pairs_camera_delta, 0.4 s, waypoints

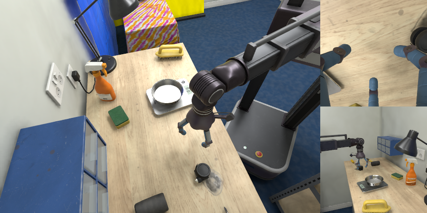R 137 98 672, 6 60 80, -59 67 -46, 81, tips 0 -51 147, 40 23 146, -41 23 147. Camera 693, -8 -59 -80

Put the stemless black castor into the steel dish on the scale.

position x=+9 y=+98 z=-73 rotation rx=-1.1 ry=-1.6 rz=-2.0 grip=+3 thumb thumb_x=+0 thumb_y=+1 thumb_z=+0 index index_x=+3 index_y=+1 index_z=+0 middle middle_x=-2 middle_y=+1 middle_z=+0
